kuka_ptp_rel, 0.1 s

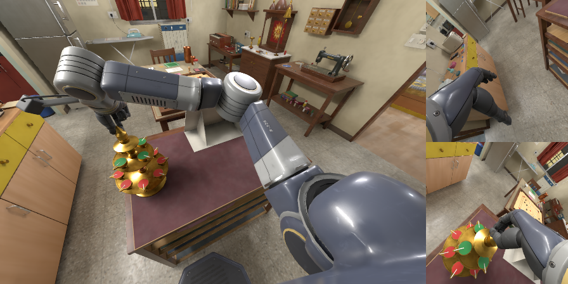R joints -1 105 -79 70 67 -88 62, 551 97 1143, 1 0 -100, 99 15 1, 0, tips 31 53 117, 23 57 125, 6 58 125, -10 43 56, -22 42 51. L joints 89 60 -52 84 63 -83 -18, 431 558 982, 0 0 -100, -100 -9 0, 96, tips 15 12 123, 21 -106 124, 4 -106 125, -13 -107 122, -28 -104 102. Torso joints 582. Base. Head -25 45. Camera 111 -30 1445, 64 -30 -71, -42 -91 0

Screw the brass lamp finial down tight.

R: PTP_REL {A1 0.52, A2 -0.61, A3 0.59, A4 0.31, A5 -0.10, A6 0.88, A7 -1.97}
R: SET_thumb({thumb_x -0.2, thumb_y -3.2, thumb_z 0.9})
R: SET_index({index_x 0.5, index_y 1.3, index_z 0.3})
R: SET_middle({middle_x 0.2, middle_y 1.5, middle_z 0.7})
L: PTP_REL {A1 0.00, A2 -0.16, A3 -0.09, A4 -0.04, A5 -0.11, A6 0.14, A7 -0.08}
SET_torso({t1 1.3})
